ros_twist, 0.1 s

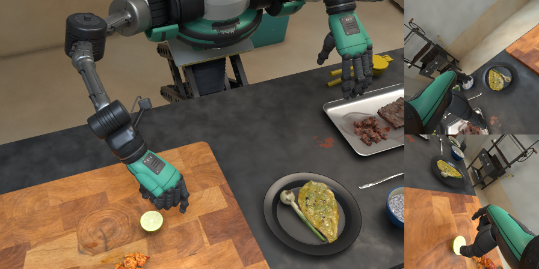R 686 -364 128, 9 -7 -99, 70 72 1, 49, tips 15 3 124, 15 90 126, 6 44 74, -10 41 66, -21 39 59. L 606 55 288, 0 0 -100, -100 0 0, 96, tips 15 12 123, 21 -106 124, 4 -106 125, -13 -107 122, -28 -104 102. Camera 1216 -484 935, -63 24 -74, 34 94 1

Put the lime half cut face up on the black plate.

right_twist: {linear: {x: -0.011, y: -0.090, z: 0.012}, angular: {x: 0.06, y: 0.06, z: -0.36}}
right_gripper: {position: 0.049}
right_thumb: {thumb_x: 0.000, thumb_y: 0.000, thumb_z: 0.000}
right_index: {index_x: 0.000, index_y: 0.000, index_z: 0.000}
right_middle: {middle_x: 0.000, middle_y: 0.000, middle_z: 0.000}
right_ring: {ring_x: 0.000, ring_y: 0.000, ring_z: 0.000}
right_little: {little_x: 0.000, little_y: 0.000, little_z: 0.000}
left_twist: {linear: {x: 0.000, y: 0.000, z: 0.000}, angular: {x: 0.00, y: 0.00, z: 0.00}}
left_gripper: {position: 0.096}
left_thumb: {thumb_x: 0.000, thumb_y: 0.000, thumb_z: 0.000}
left_index: {index_x: 0.000, index_y: 0.000, index_z: 0.000}
left_middle: {middle_x: 0.000, middle_y: 0.000, middle_z: 0.000}
left_ring: {ring_x: 0.000, ring_y: 0.000, ring_z: 0.000}
left_little: {little_x: 0.000, little_y: 0.000, little_z: 0.000}
